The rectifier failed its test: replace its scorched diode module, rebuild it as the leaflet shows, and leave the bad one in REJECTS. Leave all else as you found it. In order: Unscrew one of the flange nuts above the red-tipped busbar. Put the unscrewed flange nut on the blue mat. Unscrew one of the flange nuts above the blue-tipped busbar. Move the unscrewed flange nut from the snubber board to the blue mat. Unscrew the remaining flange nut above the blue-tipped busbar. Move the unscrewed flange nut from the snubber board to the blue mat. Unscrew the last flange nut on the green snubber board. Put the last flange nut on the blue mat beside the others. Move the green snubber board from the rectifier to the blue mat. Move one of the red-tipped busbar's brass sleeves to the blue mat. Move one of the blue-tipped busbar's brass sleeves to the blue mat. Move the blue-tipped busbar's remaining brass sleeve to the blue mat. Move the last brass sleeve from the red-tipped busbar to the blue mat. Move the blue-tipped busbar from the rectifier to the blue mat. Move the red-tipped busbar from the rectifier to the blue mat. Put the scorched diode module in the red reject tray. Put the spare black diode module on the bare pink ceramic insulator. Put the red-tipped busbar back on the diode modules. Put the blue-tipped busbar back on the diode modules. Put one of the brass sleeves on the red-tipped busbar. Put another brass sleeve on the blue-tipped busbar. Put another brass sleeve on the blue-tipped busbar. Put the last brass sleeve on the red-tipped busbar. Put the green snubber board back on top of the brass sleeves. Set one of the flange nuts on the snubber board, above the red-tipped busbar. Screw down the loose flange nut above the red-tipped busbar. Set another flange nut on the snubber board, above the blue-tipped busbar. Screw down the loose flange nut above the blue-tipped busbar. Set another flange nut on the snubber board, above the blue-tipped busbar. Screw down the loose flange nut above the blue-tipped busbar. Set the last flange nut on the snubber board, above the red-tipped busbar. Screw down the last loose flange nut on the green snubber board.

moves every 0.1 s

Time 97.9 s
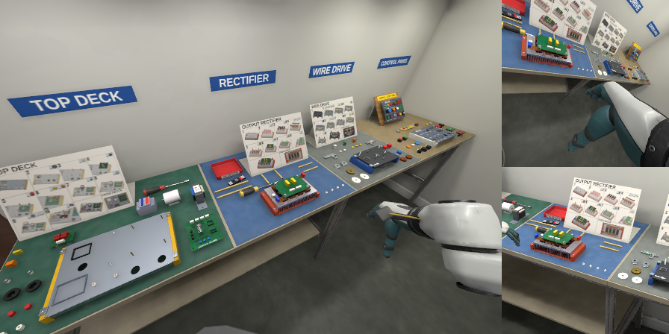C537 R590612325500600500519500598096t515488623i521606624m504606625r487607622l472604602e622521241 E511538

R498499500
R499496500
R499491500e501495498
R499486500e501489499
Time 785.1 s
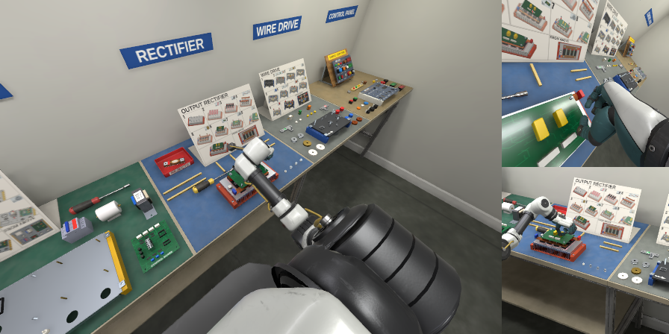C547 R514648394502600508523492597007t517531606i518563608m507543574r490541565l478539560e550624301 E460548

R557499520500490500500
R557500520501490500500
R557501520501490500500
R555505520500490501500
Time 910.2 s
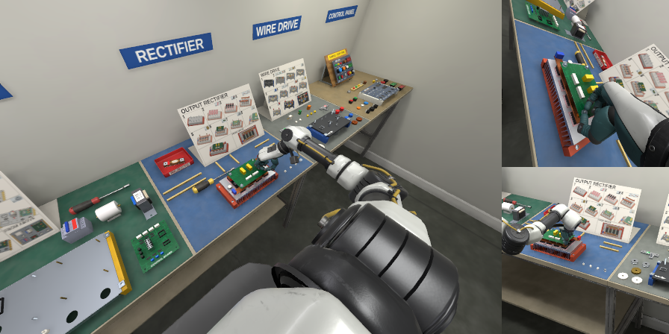C547 R516653387491600501401491509001t518535607i518558608m507544574r490540566l478539559e581596317 E460548

Rt500500499i500498499l501500500
Rt501505496i501494496m500500498r500500498l501500499
Rt501511493i502491493m500500497r500500497l501500497
Rt501512493i502490494m500500497
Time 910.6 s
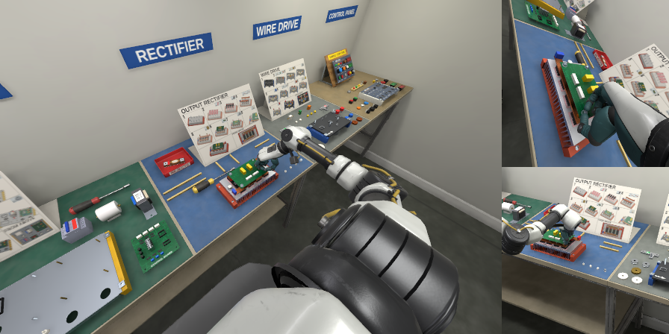C547 R516653387491600500401491509000t518535606i519556607m507544572r490540564l479539557e581596317 E460548

R500498499500502500500t501513494i502489495m500500497r500500497l501500497
R501498499501513499500m500500497r500500497
R501498500501525499500t501512493m500500497l500501498
R502499500500531500500i502489494m500500497r500500497l500500498
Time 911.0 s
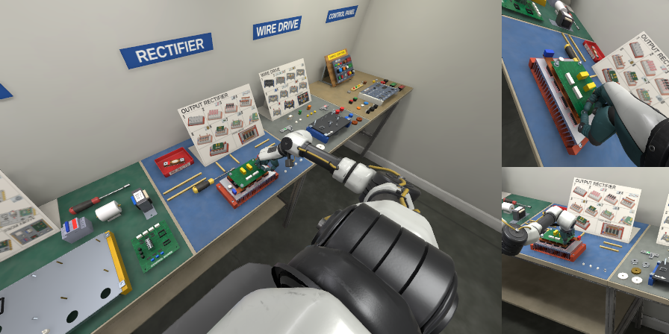C547 R517653387493600503406492532000t517535607i519555608m507544568r490540561l479540554e585593315 E460548

R501499499500531500500
R501499499500531500500m500500497r500501497l500501498
R500499498500532501500
R500499498501532501500m500500497l500501498
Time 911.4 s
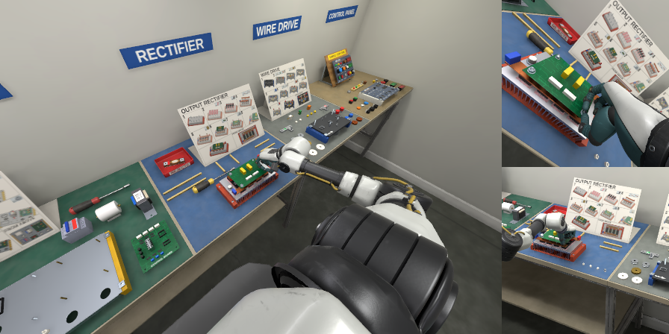C547 R517653387494600506429491570000t516535607i523555608m507544565r490541558l478541552e589595308 E460548

R500499498501534500500m500501498r500501499l500501499
R500499498500540499500
R500499498500544500500
R500499498500550500500r500501499
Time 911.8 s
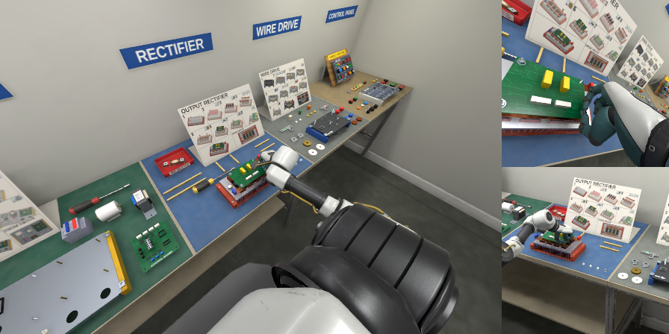C547 R518653387498600509479491597000t517535607i523555608m507545563r490541557l478542551e579612299 E460548

R500499498500557499500
R499499498500560499500
R499499497500559499500t502514493i499488493r499501499
R498499498500540499500
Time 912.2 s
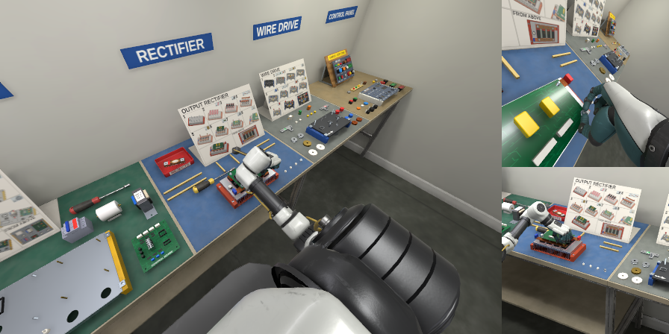C547 R519653387505600508557491582000t516535607i520555608m507545563r490543556l478542551e547628296 E460548

R499499498500518499500
R500499498
hold
R500499498499500500500t502512493i502489493
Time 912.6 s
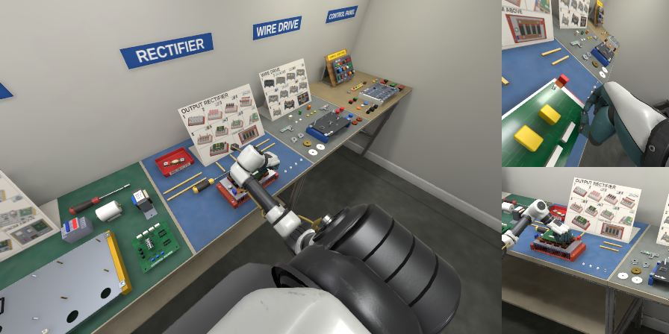C547 R518653387506600508563491577000t516535607i519555608m507545563r490543556l478542551e540628297 E460548

Rt501505497i501495497
Rt500499500i500501500
Rt500497500i498503500
Rt500495501i499505500
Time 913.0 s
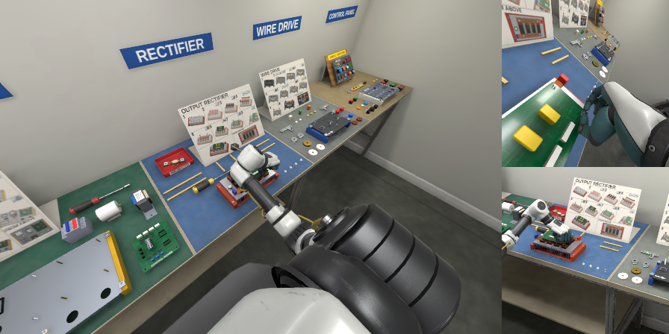C547 R518653387506600507563491577003t517533607i519557608m507545563r490543556l478542551e540628297 E460548

Rt500494500i498508500m500499504r500499504l501498502
Rt501498499i499505499m500498507l501498503
Rt501501499m500498507r501497504l501498504
R499499499500498500500t501503499m500500506r500499505l500499505
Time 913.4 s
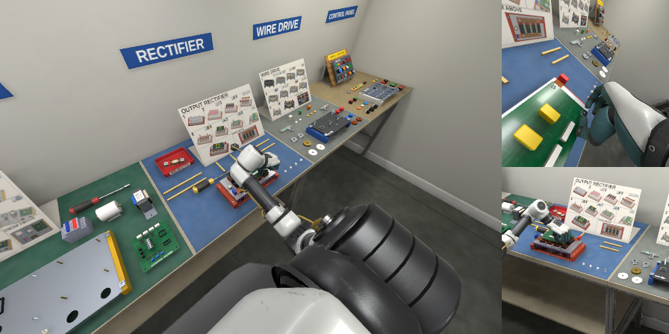C547 R518653386506600507563491577008t518530607i518563607m507543570r490540560l479539555e540628297 E460548

R500498500500481500500t500502500m500501504r500499505
R500496501500458500500r500500504
R501495501500443500500m499500502l501500502
R500496500500440500500r500500502
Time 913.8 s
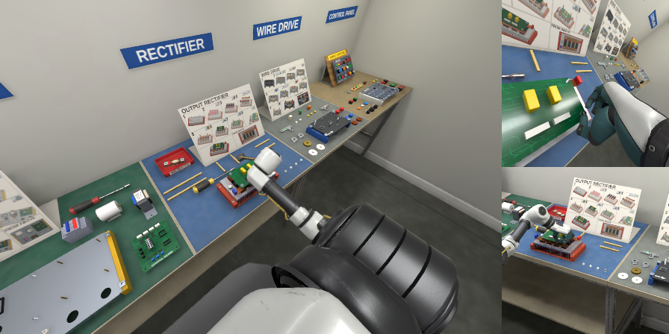C547 R519653387502600508508492599007t517532607i518563607m506543574r490540565l479539559e559625295 E460548

R499497500500443501500m500500501r500500501
R497497500500448501500
R496497500500453501500
R496498500500460501500
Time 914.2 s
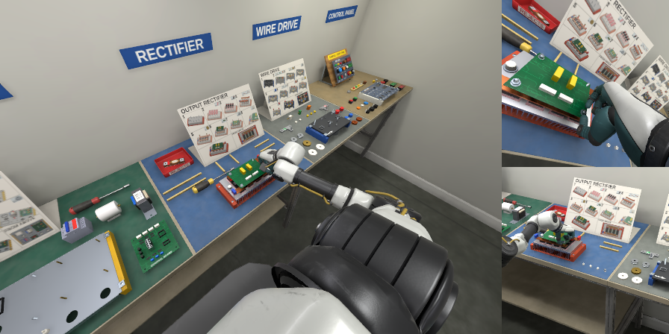C547 R517653387496600507441492580007t517532607i518563607m506543574r490540566l479539559e586603303 E460548

R498498501500466501500
R498498501500469501500
R499498501500470501500
R499499500499469500500
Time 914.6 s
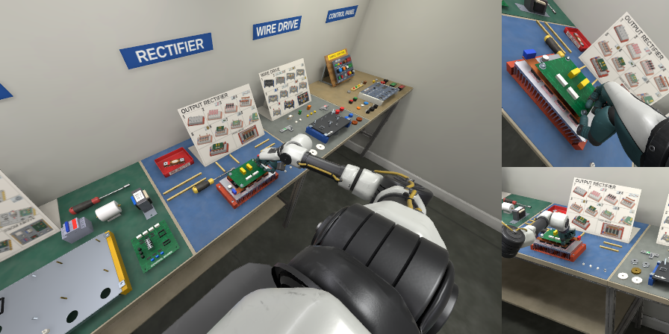C547 R517653387493600504412492546007t517532607i518563607m507543574r490540566l479539559e589592311 E460548

R498499500499468500500
R497499499500468501500
R497498499500476501500
R498498499500488500500
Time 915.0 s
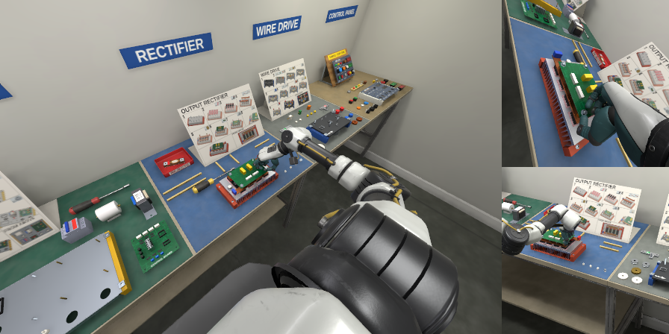C547 R516653387491600501401491510007t517532607i518563607m507543574r490540566l479539559e582595316 E460548

hold
hold
Rt500501500
Rt500505500i500496501
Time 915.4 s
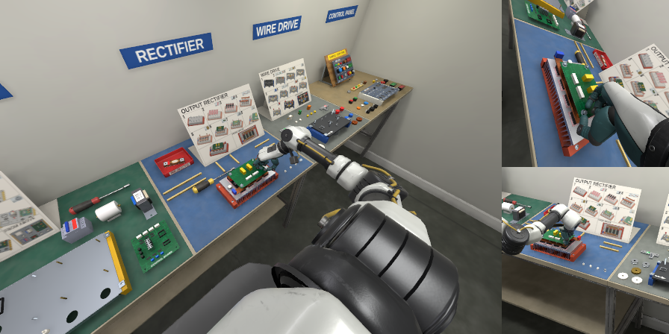C547 R516653387492600501401492509006t517532607i518563607m507543574r490540566l479539559e581596317 E460548

hold
Ri501495500
Rt500498499i501494499
hold
